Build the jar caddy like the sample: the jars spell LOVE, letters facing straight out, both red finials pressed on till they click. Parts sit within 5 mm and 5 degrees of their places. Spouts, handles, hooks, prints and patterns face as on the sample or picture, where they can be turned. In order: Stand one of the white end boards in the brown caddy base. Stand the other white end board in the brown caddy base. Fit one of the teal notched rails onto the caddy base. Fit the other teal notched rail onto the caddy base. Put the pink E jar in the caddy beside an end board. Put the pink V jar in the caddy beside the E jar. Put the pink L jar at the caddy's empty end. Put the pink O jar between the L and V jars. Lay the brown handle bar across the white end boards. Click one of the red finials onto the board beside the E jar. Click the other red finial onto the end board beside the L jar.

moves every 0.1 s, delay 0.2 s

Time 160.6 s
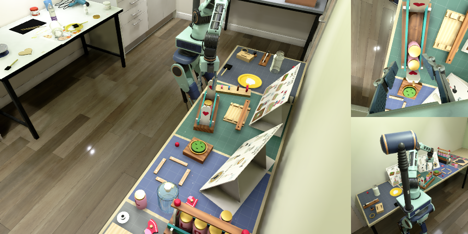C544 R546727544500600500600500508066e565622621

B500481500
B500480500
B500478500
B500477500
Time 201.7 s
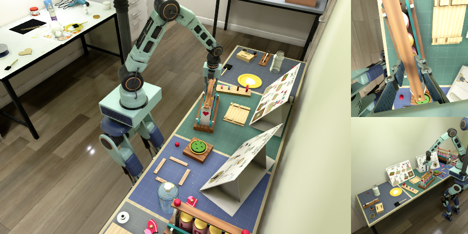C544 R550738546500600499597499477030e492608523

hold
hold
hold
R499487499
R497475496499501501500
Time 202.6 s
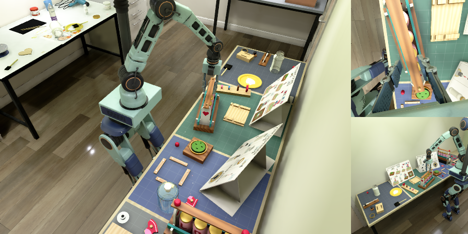C544 R548730543500600497596500472044e484603520

R468497461494515503500
R468502461494515503500
R470512462495515504500
R472522465496514504500
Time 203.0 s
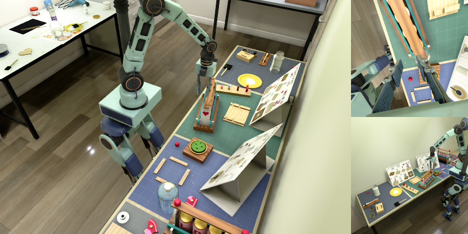C544 R535727527496600491588500453038e474599516

R475529469496512503500
R476533470496512503500
R477534471496511503500
R477534472496511503500
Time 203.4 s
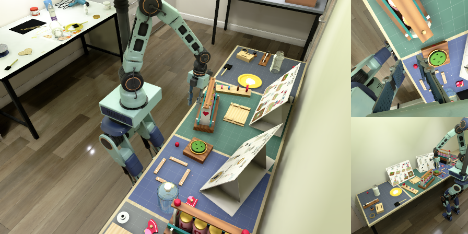C544 R523737513489599487577500436038e478600515

R476535472497511503500
R478534472497511503500
R477534471497511503500
R477533472497510503500e534521492
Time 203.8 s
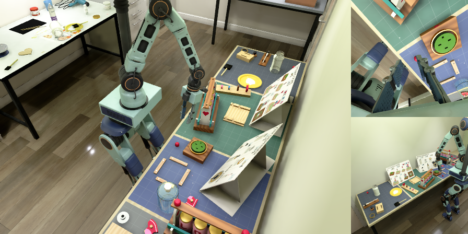C544 R513752500482597485565501424038e491606516

R481527477498509502500e529519491
R486520482498507502500e523516493
R492511490e513510497
hold
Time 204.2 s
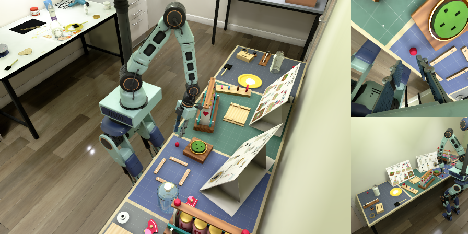C544 R503765489475596485553501415038e504614512

hold
hold
R505508498
R508517496500501499500
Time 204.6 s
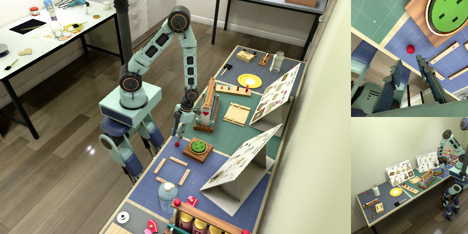C544 R502767488474595485552500414038e505615512

R506522497
R503522499500500500500
R501518500
R500514500
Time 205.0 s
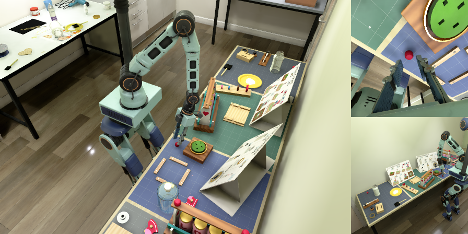C544 R505774487475596485551500414038e513623511

R500508500
hold
R500500500
hold
